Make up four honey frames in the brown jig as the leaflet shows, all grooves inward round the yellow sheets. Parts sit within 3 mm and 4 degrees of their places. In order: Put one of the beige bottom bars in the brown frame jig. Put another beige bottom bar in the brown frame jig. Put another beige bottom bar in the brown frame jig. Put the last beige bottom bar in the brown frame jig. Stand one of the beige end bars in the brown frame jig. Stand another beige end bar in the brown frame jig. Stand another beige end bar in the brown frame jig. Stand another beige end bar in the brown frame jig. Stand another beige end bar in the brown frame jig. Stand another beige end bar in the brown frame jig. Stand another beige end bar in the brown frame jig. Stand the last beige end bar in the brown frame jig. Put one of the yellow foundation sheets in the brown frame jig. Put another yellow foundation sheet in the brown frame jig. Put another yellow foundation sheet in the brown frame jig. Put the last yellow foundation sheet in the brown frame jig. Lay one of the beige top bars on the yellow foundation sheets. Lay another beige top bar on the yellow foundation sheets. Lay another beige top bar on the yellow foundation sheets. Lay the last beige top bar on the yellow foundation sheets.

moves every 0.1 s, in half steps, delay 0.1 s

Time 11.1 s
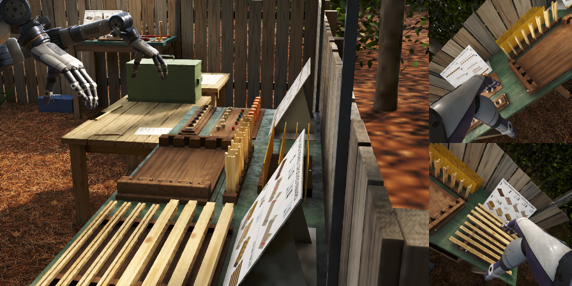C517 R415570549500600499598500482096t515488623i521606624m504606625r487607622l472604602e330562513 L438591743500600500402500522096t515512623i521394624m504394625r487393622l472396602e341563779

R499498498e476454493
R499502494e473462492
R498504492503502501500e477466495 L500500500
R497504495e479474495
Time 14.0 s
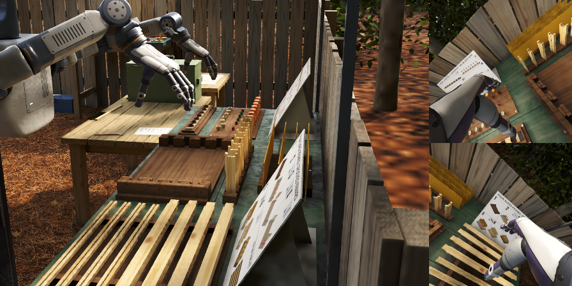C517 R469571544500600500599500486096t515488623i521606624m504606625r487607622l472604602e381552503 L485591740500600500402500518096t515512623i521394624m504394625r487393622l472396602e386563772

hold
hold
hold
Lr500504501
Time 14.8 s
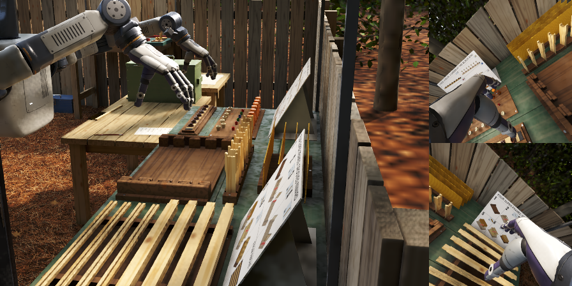C517 R469570544500600500599500486096t515488623i521606624m504606625r487607622l472604602e381552503 L485591740500600500402500518096t515512623i523395624m506394625r488449604l476438606e386563772

Ll503523456
Lr501501488
Ll500500494
Lr500499496l500499497
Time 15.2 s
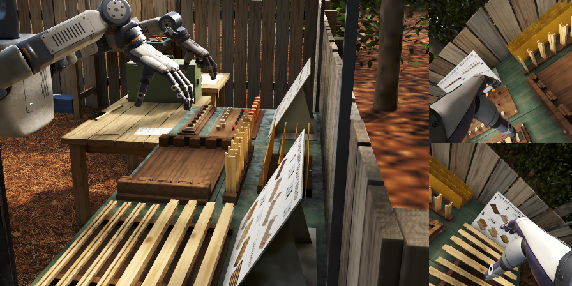C517 R469570544500600500599500486096t515488623i521606624m504606625r487607622l472604602e381552503 L485591740500600500402500518096t515512623i524395624m506394625r490460570l479462562e386563772

Rr500497501
Ri501500500m501500500r500476499l501488505 Lr500500498l501500498
Ri502500500m502500500r501442481l504457504 Lr500500499l500500499
Rr502440455l507437481
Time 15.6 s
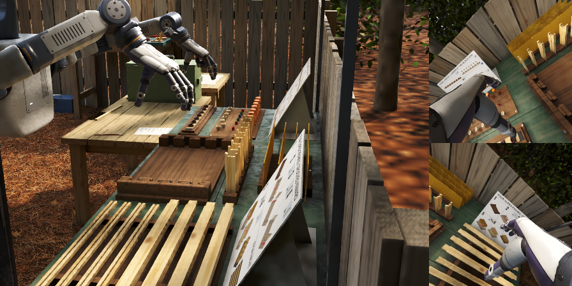C517 R469570544500600500599500485096t515488623i522605624m505606625r487579620l473589608e381552503 L485591740500600500402500518096t515512623i524395624m506394625r490460566l479461560e386563772

Ri502500500r503461449l506449456
Rl503477456
hold
Rl500500494
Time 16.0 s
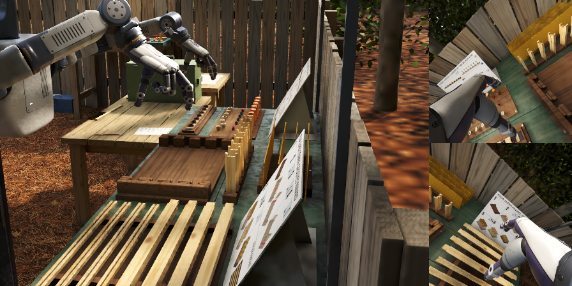C517 R469570544500600500599500485096t515488623i524605624m506606625r490540570l479538563e381552503 L485591740500600500402500518096t515512623i524395624m506394625r490460566l478461559e386563772

R497502499t500508501i500489501m500492500r500501496l500501497 Lt500492501i500511501m500508500
R492512498t500512501i500485501m500488500 Lt500488501i500515501m500512500
R483524493498500501500t500514501i500487500m500488500 Lt500488501i500513500m500512500
R472538490496500500500t500512500i500489500m500488500 Lt500488500i500511500m500512500
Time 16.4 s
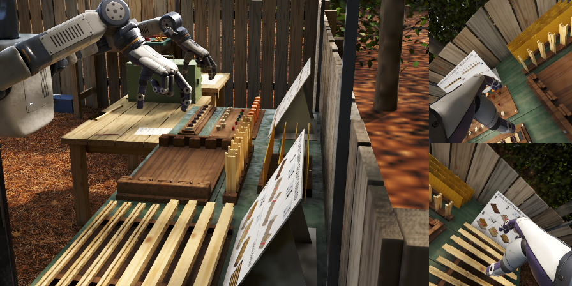C517 R467574543500600499599500486076t515501624i524590625m506594625r490541566l478539560e379553502 L485591740500600500402500518077t515500624i524410625m506406625r490460566l478461559e386563772

R464546488494502501500t500513500i500488500m500488500 Lt500487500i500512500m500512500
R461552487494502501500t500513500i500487500m500488500 Lt500487500i500513500m500512500
R461552487494500501500t500512500i500488500m501488500 Lt500488500i500512500m500512500
R461552487494500501500t500511500i500488500m501488500 Lt500489500i500512500m500512500
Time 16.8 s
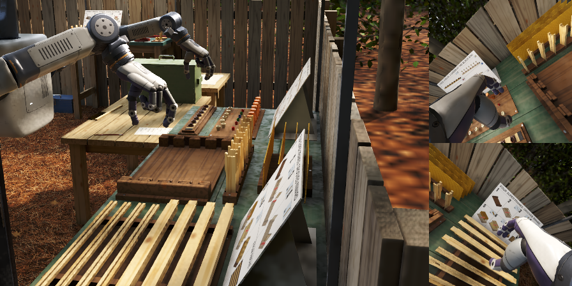C517 R460583540499600495599500485050t515514624i524577625m506581625r490541566l478539560e372557499 L485591740500600500402500518051t515487624i524423625m506419625r490460566l478461559e386563772

R460552485t500509500i500495500m500488500 Lt500490500i500505500m500512500
R460554485495502503500t500509500i500495500m500495500 Lt500492500i500505500m500505500
R460552485495502503500t500503500i500497500m500495500 Lt500498500i500502500m500504500
R461552487494500501500t500503500m500497500 Li500501500m500501500
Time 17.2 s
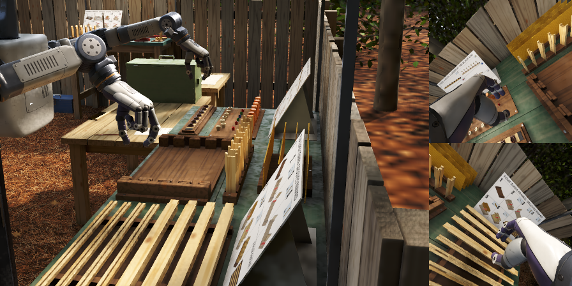C517 R452593537498600491599500484031t515524624i524569626m506571625r490541566l478539560e363561496 L485591740500600500402500518032t515477624i524431625m506429625r490460566l478461559e386563772

R461552487494500501500t500503499i500497499m500496499l501500499 Lt500494499i499504499m500505499r500500499l501500499
R461552487494500501500t500501500i500499500m500499500l501500500 Lt500499500i500501500m500501500r499500500l501500500
R461552487494502501500t500501500i500501500 Lt500492499i500504500m500504499r500500499l500500499
R461552487494502501500i500501500 Lt500501500i500498500m500499500r500500501l500500501
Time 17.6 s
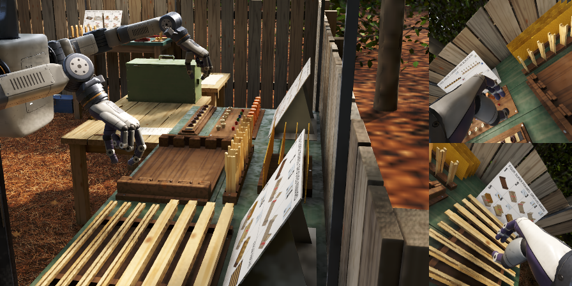C517 R444604534498599487599500484027t515526624i524567625m506568625r490541566l479539560e354564495 L485591740500600500402500518027t515474624i524433625m506432625r490460565l479461559e386563772

R461552487 Li500498500
R461552487496500500500
R460552485494500501500
R461554487494500501500
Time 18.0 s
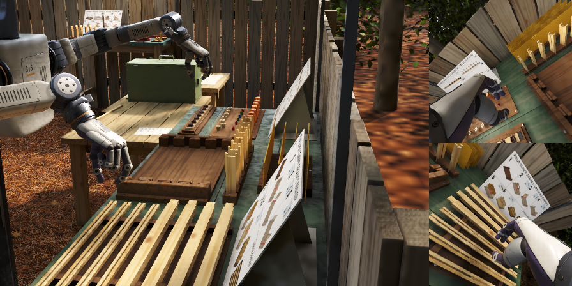C517 R435616531497598482599500483027t515526624i524568625m506568625r490541566l479539560e346566494 L485591740500600500402500518029t515475624i524431625m506431625r490460566l479461560e386563772

R464552488495502503500
R464556488495502503500
R464554488494500501500
R464556488496500500500
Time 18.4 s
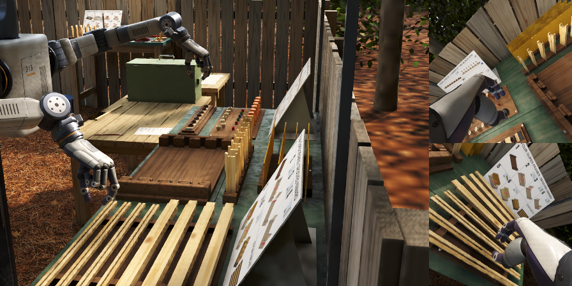C517 R428627528496598478598500483027t515526624i524568625m506568625r490541566l479539560e339567494 L485591740500600500402500518029t515475624i524431625m506431625r490460566l479461560e386563772

R466556487496502500500
R468556488496502500500
R470552491496500500500
R475542495496500502500
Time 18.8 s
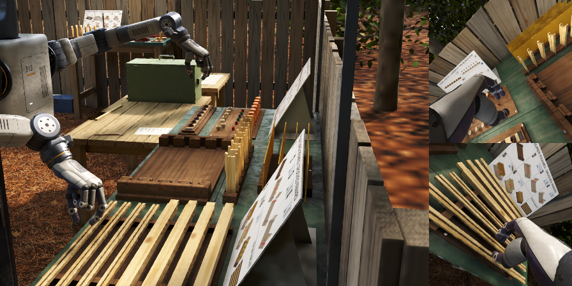C517 R422637526496597476598500482027t515526624i524568625m506568625r490541566l479539560e334567495 L485591740500600500402500518029t515475624i524431625m506431625r490460566l479461560e386563772

R483528498
R493514499
R497504499
hold
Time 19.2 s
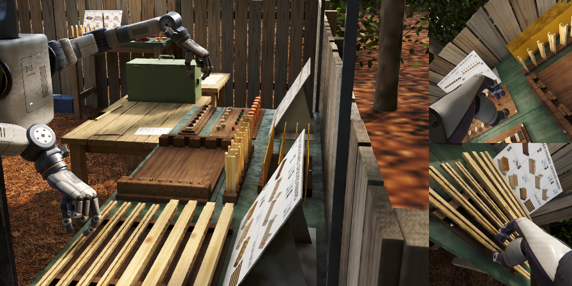C517 R420641526495597475598500481027t515526624i524568625m506568625r490541566l479539560e334567495 L485591740500600500402500518029t515475624i524431625m506431625r490460566l479461560e386563772

hold
R500508500499500498500
R500516500
R500520500
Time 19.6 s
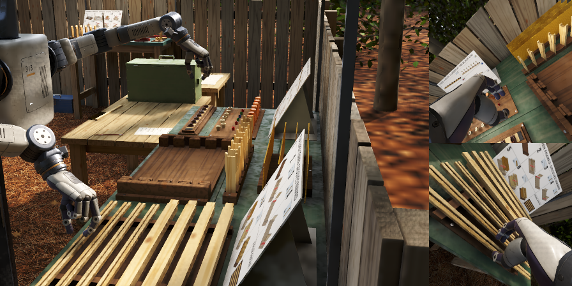C517 R420642526496597475598500482027t515526624i524568625m506568625r490541566l479539560e334568495 L485591740500600500402500518029t515475624i524431625m506431625r490460566l479461560e386563772

R499520498502500499500
R492518498513498495500
R486514496524498489500
R483508493533498485500e431488512
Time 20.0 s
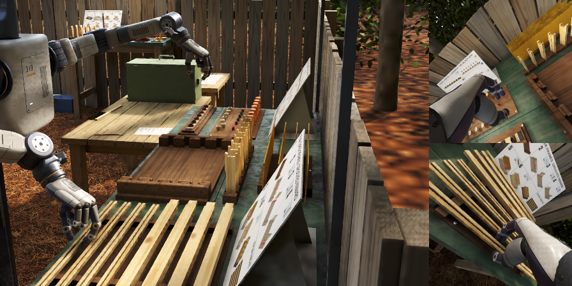C517 R419646525499598483598498482027t515526624i524568625m506568625r490541566l479539560e330567495 L485591740500600500402500518029t515475624i524431625m506431625r490460566l479461560e386563772

R485506494533500482500e435492515
R492504498523500488500
R497502499
hold
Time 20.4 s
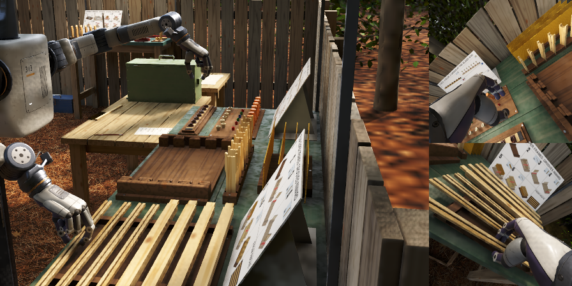C517 R417647525507600498598493482027t515526624i524568625m506568625r490541566l479539560e322565498 L485591740500600500402500518029t515475624i524431625m506431625r490460566l479461560e386563772

hold
hold
Rt500505500i500496500m500495500
hold
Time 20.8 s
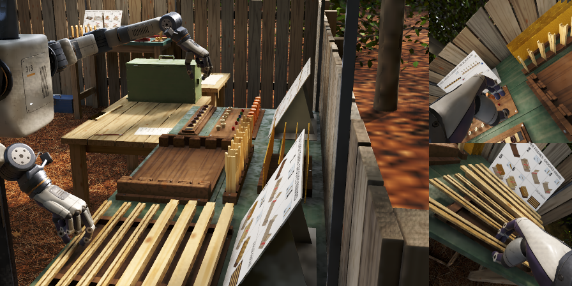C517 R417647525507600498598493482026t515527624i524567625m506568626r490541566l479539560e321565498 L485591740500600500402500518029t515475624i524431625m506431625r490460566l479461560e386563772

Rt500505500m500494500
Rt500504500i500496500m500494500
Rt500504500m500494500
R500502500t500499500i500496500m500500499
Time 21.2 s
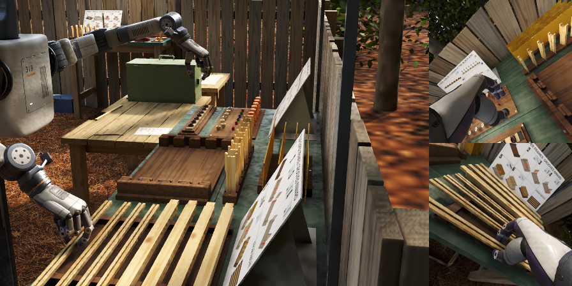C517 R417647525507600498598493482017t515530625i524562625m507562626r490541566l479539560e321565498 L485591740500600500402500518029t515475624i524431625m506431625r490460566l479461560e386563772

Rt500502499i499500500m500498499
R500502500t501510497i499497499m499494497r500500499l500500499
Rt502519494i499494498m499490497r500500497l500500497
Rt502523492i499491497m499488495
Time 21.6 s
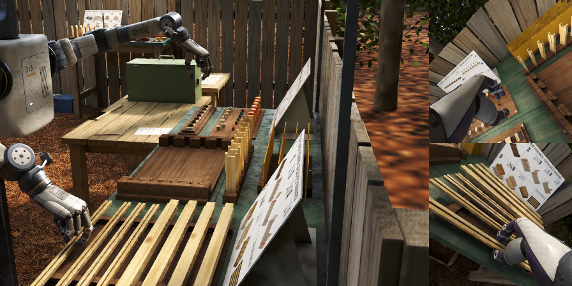C517 R417647525507600498598493482015t515532624i523561625m506561626r490541565l479539559e322565498 L485591740500600500402500518029t515475624i524431625m506431625r490460566l479461560e386563772

Rr500500497l501500497
Rt502521493r500500497l501500498
R501494502l501501498
R506484506r500500497l500500498
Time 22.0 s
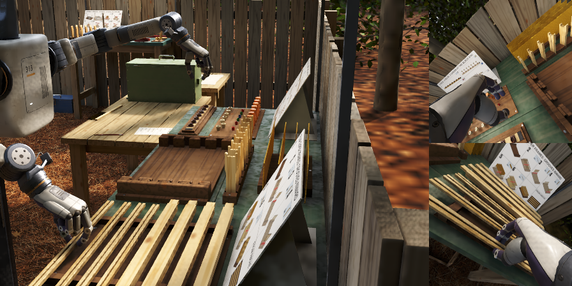C517 R417647525507600498598493482014t515533624i524561625m506561626r490540561l479540555e322565498 L485591740500600500402500518029t515475624i524431625m506431625r490460566l479461560e386563772

R513470516
R522456529t501520493r500500497l500500498
R539450547
R554456566
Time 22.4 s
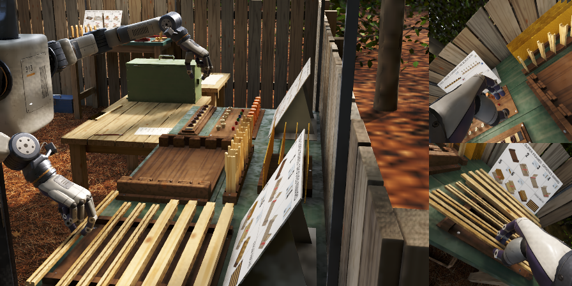C517 R423638533507600498598493482014t515533624i524561625m506561626r491540558l479540553e325566497 L485591740500600500402500518029t515475624i524431625m506431625r490460566l479461560e386563772

R564472579i498491497r499501498l500501498
R567484589
R562492594e637518496
R553496601r500502499l500501499e642518510
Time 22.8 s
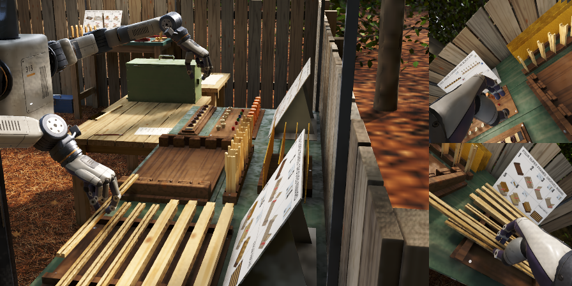C517 R434635549507600498598493482014t515533624i523562625m506561626r490541556l478541551e350570494 L485591739500600500402500518029t515475624i524431625m506431625r490460566l479461560e386563772

R541498605e639516520
R530500609e634522532
R522500611e631522545
R515500612e627520554
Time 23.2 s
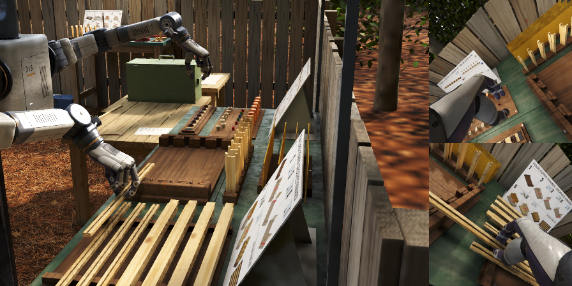C517 R441635570507600498598493482014t515533624i523562625m506561626r490543556l478542551e377574501 L485591740500600500402500518029t515475624i524431625m506431625r490460566l479461560e386562772

R514498613
R512498614
R512500614
R513500611
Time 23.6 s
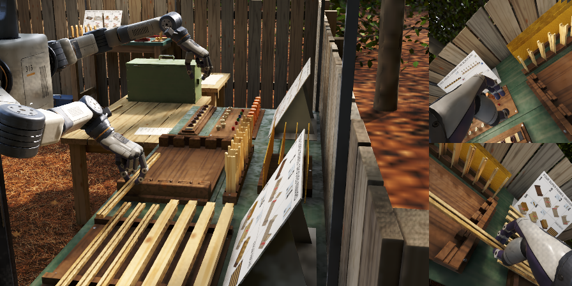C517 R443635593507600498598493482014t515533624i523562625m506561626r490543556l478542551e402579517 L485591740500600500402500518029t515475624i524431625m506431625r490460566l479461560e386563772

R511500612
R511500612
R512502614t500520493e574498612
R512500614e570468621
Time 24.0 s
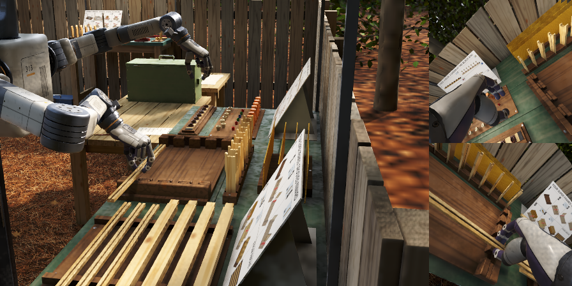C517 R446635619507600498598493482014t515533624i523562625m506561626r490543556l478542551e419582538 L485591739500600500402500518029t515475624i524431625m506431625r490460566l479461560e386563772

R512500614497498499500e561456626
R513502611e544476619
R512504614e530502618
R512504610498500501500e518518613
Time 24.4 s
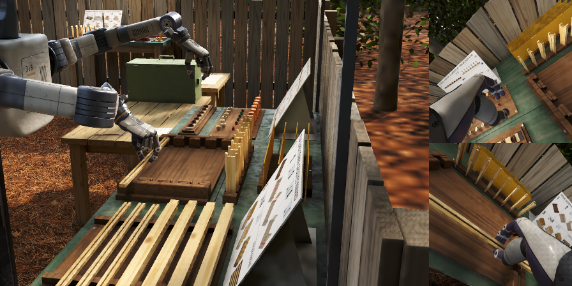C517 R448635639507600497598493483014t515533624i523561625m506561626r490543556l478542551e429577563 L485591740500600500402500518029t515475624i524431625m506431625r490460566l479461560e386563772

R511504603e506538604
R508504591e497550586
R507502571499498498500e494536569
R505502547
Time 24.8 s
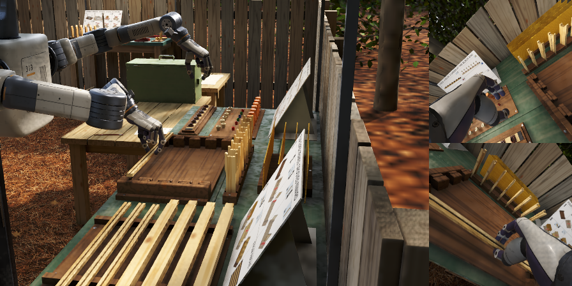C517 R450636658506600495598493483014t515533624i523561625m506561626r490543556l478542551e429584582 L485591740500600500402500518029t515475624i524431625m506431625r490460566l479461560e386563772

R504500525
R501500511
hold
hold
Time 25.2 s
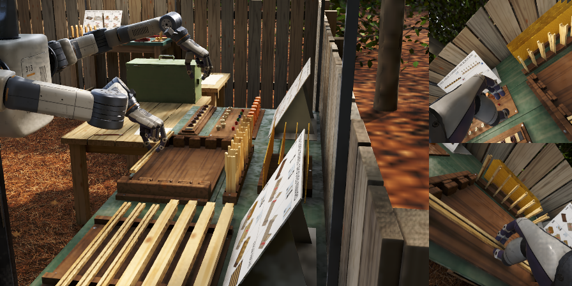C517 R450636662507600495598492483014t515533624i523561625m506561626r490543556l478542551e429584585 L485591740500600500402500518029t515475624i524431625m506431625r490460566l479461560e386563772

hold
Rt500520493l501499502
hold
Rl501499502
Rl501498501
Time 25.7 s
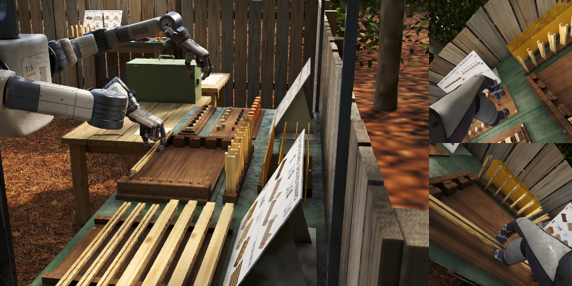C517 R450636662507600495598492483014t514533624i523561625m506561626r490543556l479539553e429584585 L485591740500600500402500518029t515475624i524431625m506431625r490460566l479461560e386563772

hold
Rl501498501
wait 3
R501510497498502501500
R503518496496504502500
R502524499498502501500
R502524504503500501500
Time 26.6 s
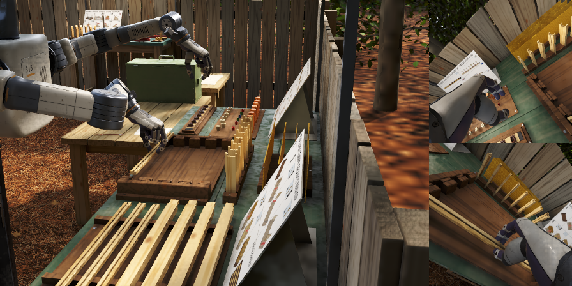C517 R450638661506600494598493482014t514533624i523561625m506561626r490543556l479538553e428586586 L485591740500600500402500518029t515475624i524431625m506431625r490460566l479461560e386563772

R501532502506500499500
R501538497e490538490
R499538498504500498500e486546492
R499532498e488540495
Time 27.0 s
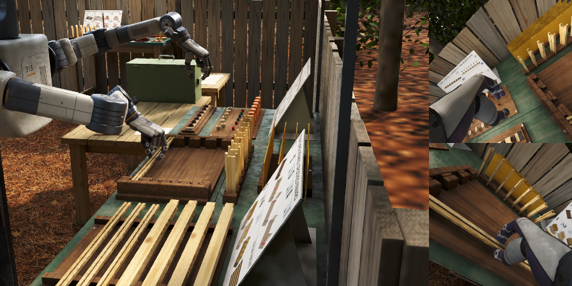C517 R451646662507600497598493482014t514533624i523561625m506561626r490543556l479538553e427592585 L485591740500600500402500518029t515475624i524431625m506431625r490460566l479461560e386562772

R500518500e494522497
hold
hold
hold
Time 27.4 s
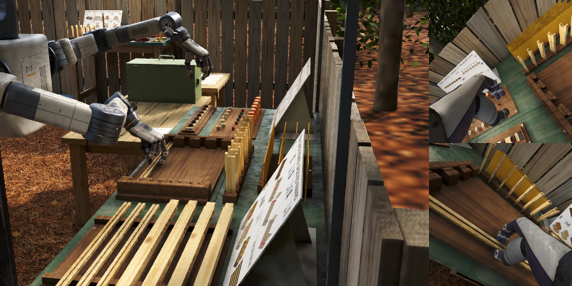C517 R450648662507600497598492482014t514533624i523561625m506561626r490543556l479538553e426595584 L485591740500600500402500518029t515475624i524431625m506431625r490460566l479461560e386563772

R500504500t500515495i499493498m500491496
R500506500t500505499i500498500m500497499
R500504500t500499500i500501500m500501500
R500502500t500497500i500503500m500503500
R500492500t500494500i500505499m500504499
R500480496t500493500i500506500m500506499r500499502l500500502
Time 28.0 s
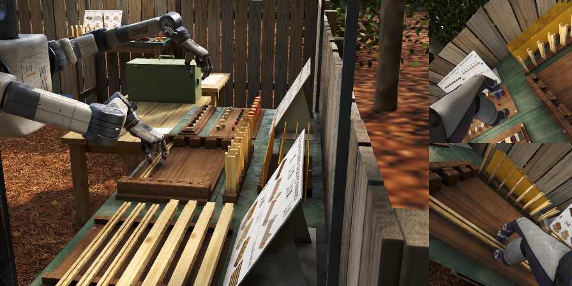C517 R451648662507600497598493482018t514531624i523564625m506564626r490543556l479538553e426594584 L485591740500600500402500518029t515475624i524431625m506431625r490460566l479461560e386563772

R498464480498500501500t501495500i501503500m500504499r500498506l500501504
R493458458t501498500m500502500r500499504
R489464429496500502500r500499503l500500502e510464438
R488474406495500503500r500500502l500500502e512438416
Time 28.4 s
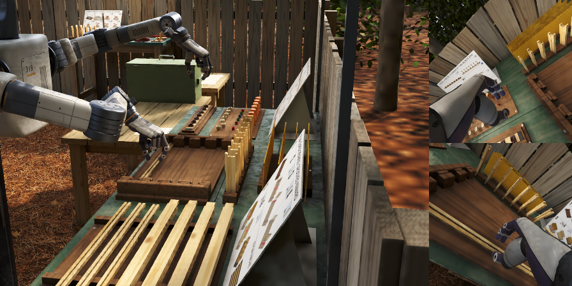C517 R450641656507600497598493482028t515525624i524568625m506568625r490541561l479539557e428589577 L485591740500600500402500518029t515475624i524431625m506431625r490460566l479461560e386563772

R486480394495500503500e506430410
R484482390495500503500r500500502e494448405
R484486390493502504500r500500502l500500501e485462406
R484488390493502504500r500500502e481448406
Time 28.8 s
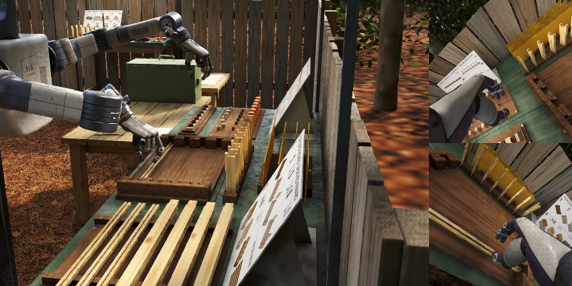C517 R447637634505600493598493482028t515525624i524568625m506568625r490541563l478539558e427578557 L485591740500600500402500518029t515475624i524431625m506431625r490460566l479461560e386563772

R487490391493500504500r500500502e474444405
R484490390494500506500l501500501e462460405
R485492392r500499501
R484494390495500503500r500499501
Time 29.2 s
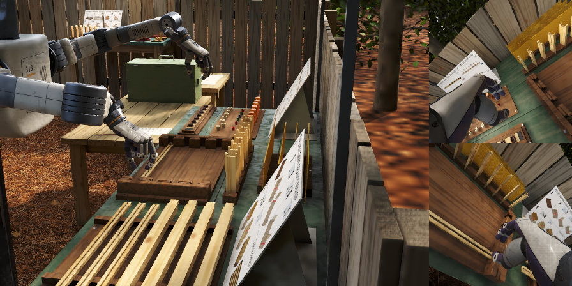C517 R443635612503599489598495482028t515525624i524568625m506568625r490541565l479539559e420570537 L485591740500600500402500518029t515475624i524431625m506431625r490460566l479461560e386563772

R484498390493500504500
R484500390493502504500
R484502390495502503500
R484504390495500503500
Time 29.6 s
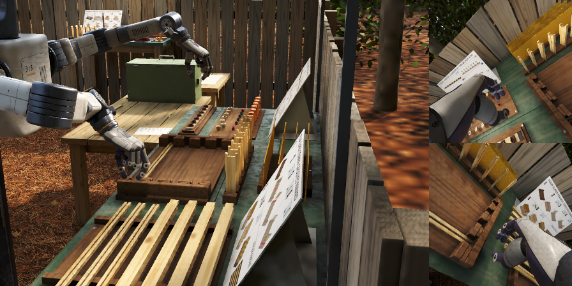C517 R440634587500599485598497481028t515525624i524568625m506568625r490540566l479539560e405566518 L485591740500600500402500518029t515475624i524431625m506431625r490460566l479461560e386563772

R484504390495500503500
R484508390495500503500
R484510390495500503500
R482510391495500503500
